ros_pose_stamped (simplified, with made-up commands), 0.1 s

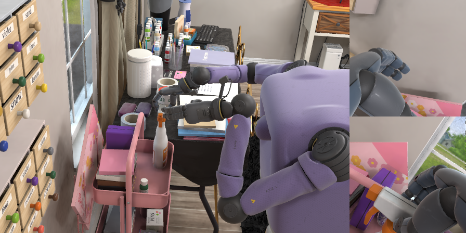R 576 -301 947, 27 18 -95, 96 -8 26, 19, tips 16 23 105, 26 57 106, 7 57 106. L 500 59 1157, 54 -75 -39, -79 -61 8, 83, tips 17 11 104, 26 -92 107, 7 -92 107. Camera 479 1273 1817, 3 -87 -50, -100 -6 5
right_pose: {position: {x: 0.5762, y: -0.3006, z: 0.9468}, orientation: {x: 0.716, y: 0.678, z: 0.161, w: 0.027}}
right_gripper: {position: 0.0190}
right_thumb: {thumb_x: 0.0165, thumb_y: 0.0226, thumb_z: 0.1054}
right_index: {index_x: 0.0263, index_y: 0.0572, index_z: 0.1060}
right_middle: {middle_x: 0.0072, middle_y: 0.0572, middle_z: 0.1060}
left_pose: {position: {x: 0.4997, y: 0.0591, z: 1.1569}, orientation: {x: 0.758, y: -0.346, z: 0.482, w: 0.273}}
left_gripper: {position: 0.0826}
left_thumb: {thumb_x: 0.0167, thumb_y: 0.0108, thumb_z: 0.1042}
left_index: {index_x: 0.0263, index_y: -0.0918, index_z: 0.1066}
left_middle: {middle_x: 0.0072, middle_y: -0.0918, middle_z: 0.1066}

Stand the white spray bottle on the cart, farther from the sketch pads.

right_pose: {position: {x: 0.5762, y: -0.3006, z: 0.9492}, orientation: {x: 0.717, y: 0.678, z: 0.160, w: 0.026}}
right_gripper: {position: 0.0045}
right_thumb: {thumb_x: 0.0200, thumb_y: 0.0503, thumb_z: 0.0944}
right_index: {index_x: 0.0263, index_y: 0.0392, index_z: 0.0976}
right_middle: {middle_x: 0.0072, middle_y: 0.0482, middle_z: 0.1026}
left_pose: {position: {x: 0.4996, y: 0.0591, z: 1.1570}, orientation: {x: 0.757, y: -0.346, z: 0.482, w: 0.273}}
